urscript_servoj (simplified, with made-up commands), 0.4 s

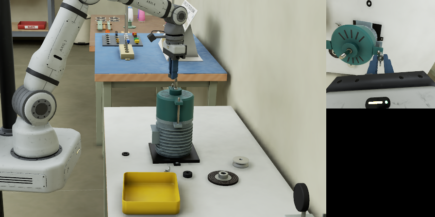R joints -39 22 91 0 67 -165, 484 338 1000, 0 0 -100, -40 92 0, 15. Torso joints 407. Base. Camera 558 -1609 1531, -5 95 -32, 100 7 3
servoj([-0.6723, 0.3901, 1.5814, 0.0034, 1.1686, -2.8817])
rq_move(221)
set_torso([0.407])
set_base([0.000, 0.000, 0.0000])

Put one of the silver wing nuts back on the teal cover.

servoj([-0.6646, 0.3861, 1.6105, 0.0008, 1.1448, -2.9139])
rq_move(239)
